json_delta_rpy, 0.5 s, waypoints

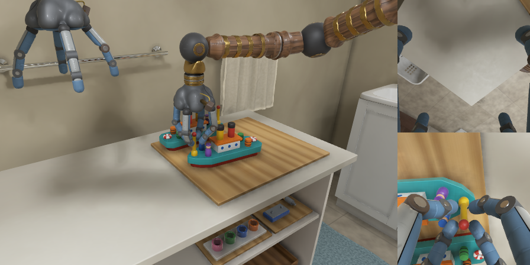R 586 90 114, 1 0 -100, 81 59 1, 31, tips 0 -26 178, 24 0 178, 0 25 178, -25 -1 178. L 639 415 347, 0 0 -100, 0 -100 0, 195, tips 0 110 179, 110 0 179, 0 -110 179, -110 0 179. Camera -105 504 501, 77 -48 -42, -53 -85 0

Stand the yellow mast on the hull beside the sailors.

{"right": {"position": {"x": -0.5, "y": 1.1, "z": 15.0}, "grip": 0.20, "thumb": {"thumb_x": 0.0, "thumb_y": -3.8, "thumb_z": 0.0}, "index": {"index_x": 5.6, "index_y": 0.0, "index_z": 0.3}, "middle": {"middle_x": 0.0, "middle_y": 5.0, "middle_z": 0.3}, "ring": {"ring_x": -5.0, "ring_y": 1.0, "ring_z": 1.0}}, "left": {"position": {"x": -0.3, "y": 0.7, "z": -0.1}}}
